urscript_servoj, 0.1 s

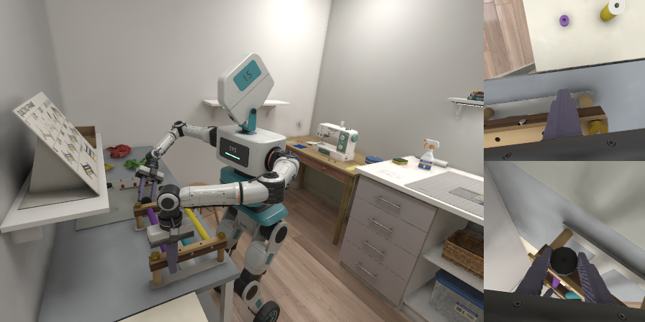R joints 83 82 -102 116 -59 25 93, 481 -224 99, 48 67 -57, -84 17 -51, 46. L joints 96 31 -100 67 -83 86 -67, 581 226 95, 0 1 -100, 98 -21 0, 0. Torso joints 322. Base. Camera 865 800 709, -65 -67 -35, -73 68 7
servoj([1.4520, 1.4331, -1.7845, 2.0194, -1.0266, 0.4333, 1.6174]) # right
rq_move(164) # right
servoj([1.6746, 0.5364, -1.7374, 1.1682, -1.4490, 1.5056, -1.1660]) # left
rq_move(255) # left
set_torso([0.322])
set_base([0.000, 0.000, 0.0000])

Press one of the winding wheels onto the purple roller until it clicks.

servoj([1.4510, 1.4153, -1.7957, 2.0204, -1.0107, 0.4119, 1.6139]) # right
rq_move(182) # right
servoj([1.6759, 0.5371, -1.7364, 1.1691, -1.4483, 1.5064, -1.1659]) # left
rq_move(254) # left
